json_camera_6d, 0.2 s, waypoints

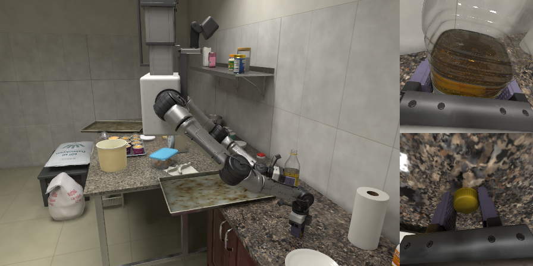R 433 435 1168, -1 96 29, 67 -21 71, 36. L 506 246 1459, 96 20 -18, -23 28 -93, 78. Base. Camera 1569, 1 -96 -29
{"right": {"position": [0.433, 0.435, 1.168], "rotation": [-0.741, -0.198, 0.641, 0.671, -0.211, 0.711], "gripper": 0.036}, "left": {"position": [0.506, 0.246, 1.459], "rotation": [0.138, -0.938, -0.319, -0.231, 0.282, -0.931], "gripper": 0.078}, "base": [0.000, 0.000, 0.000]}

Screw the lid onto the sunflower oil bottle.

{"right": {"position": [0.433, 0.421, 1.164], "rotation": [-0.742, -0.198, 0.641, 0.671, -0.212, 0.711], "gripper": 0.033}, "left": {"position": [0.506, 0.247, 1.460], "rotation": [0.140, -0.938, -0.319, -0.230, 0.282, -0.931], "gripper": 0.076}, "base": [0.000, 0.000, 0.000]}
